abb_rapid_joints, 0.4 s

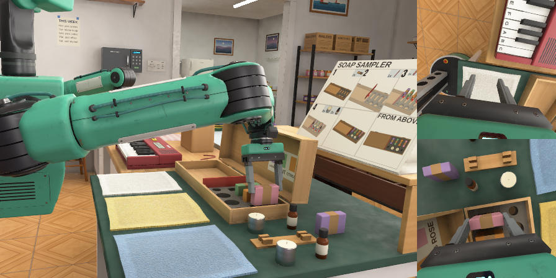R joints 105 18 -109 80 -82 93 -31, 660 -114 79, 0 -29 -96, -100 1 -1, 75. L joints 112 90 -92 137 105 -103 -42, 346 393 145, 0 0 -100, 100 -1 0, 51. Torso joints 454. Base. Camera 153 -957 379, 36 92 -17, 93 -36 5
T_ROB_R: MoveAbsJ [104.9,17.7,-109.2,79.6,-82.2,92.7,-30.8], vmax, fine, tool0;
T_ROB_R: g_MoveTo 74.6;
T_ROB_L: MoveAbsJ [111.9,89.6,-91.6,136.7,104.9,-103.3,-41.9], vmax, fine, tool0;
T_ROB_L: g_MoveTo 50.8;
Set_torso [454.3];
Set_base [0.0,0.0,0.0];

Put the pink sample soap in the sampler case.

T_ROB_R: MoveAbsJ [104.4,17.6,-109.4,79.6,-82.5,92.3,-30.6], vmax, fine, tool0;
T_ROB_R: g_MoveTo 69.7;
Set_base [-0.1,0.0,0.0];
